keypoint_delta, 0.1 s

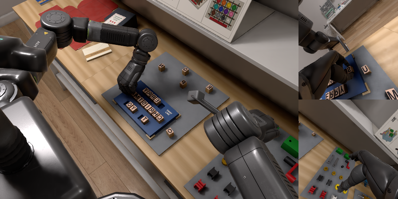R 166 580 301, 0 100 0, 78 0 63, 96, tips 15 -12 123, 21 106 124, 4 106 125, -13 107 122, -28 104 102. L -162 788 657, -1 100 -1, 76 2 65, 10, tips 14 -29 124, 15 -64 126, 7 -45 63, -10 -42 56, -21 -41 51. Base. Camera 1612, -9 79 61, 99 11 0

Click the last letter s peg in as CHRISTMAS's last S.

R500500500500500499500500499 L500499500503500503496500497t500502500i500498500m499500500r500500501l500500500 B500500500
